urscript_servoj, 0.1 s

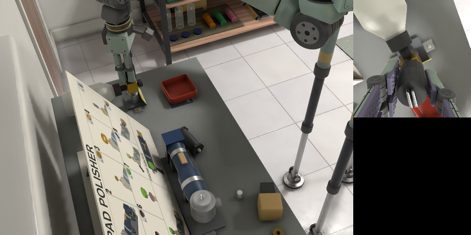R joints 46 104 -77 91 -76 102 -117, 751 13 123, 0 0 -100, -26 -97 0, 33. Torso joints 592. Camera 668 914 884, -3 -68 -74, -99 12 -7
servoj([0.8013, 1.8110, -1.3457, 1.5913, -1.3207, 1.7846, -2.0378])
rq_move(185)
set_torso([0.592])

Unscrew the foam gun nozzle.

servoj([0.8024, 1.8142, -1.3495, 1.5912, -1.3177, 1.7803, -2.5338])
rq_move(202)
